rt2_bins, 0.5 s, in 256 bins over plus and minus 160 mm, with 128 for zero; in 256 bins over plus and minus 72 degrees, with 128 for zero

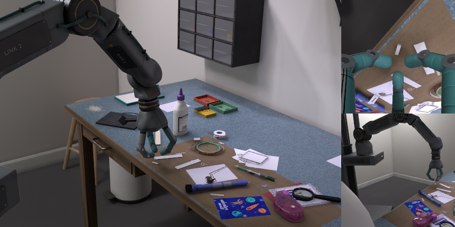R 656 -211 33, 2 -14 -99, 93 -35 7, 22, tips 0 -19 133, 16 9 132, -16 9 132. Camera -466 -712 651, 86 35 -37, 38 -92 1

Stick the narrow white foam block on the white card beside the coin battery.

0 127 128 119 128 128 127 215 128 128 128 128 128 128 128 128 128
